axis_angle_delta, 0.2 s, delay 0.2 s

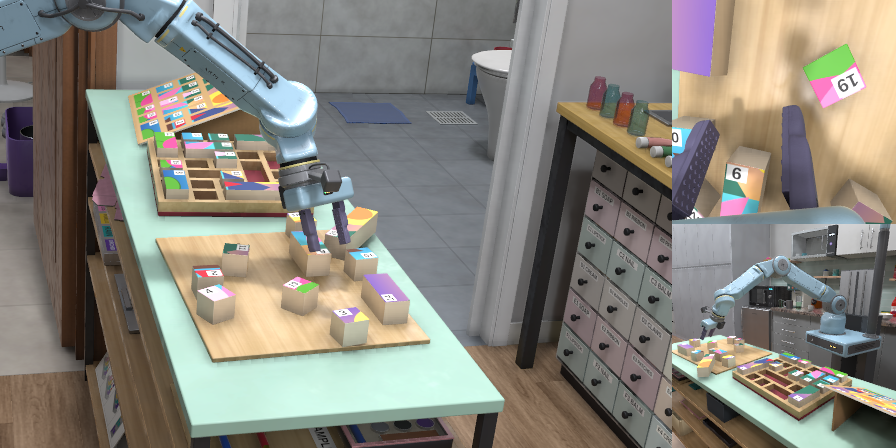R 755 -143 96, 30 -36 -89, -77 -64 0, 48. Base. Camera 678 -1659 763, 6 92 -39, 99 -3 10

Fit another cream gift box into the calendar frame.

position: 2.3 -10.8 -0.2; rotation: -0.35 -0.24 -0.91 11.9
base: 0.0 0.0 0.0
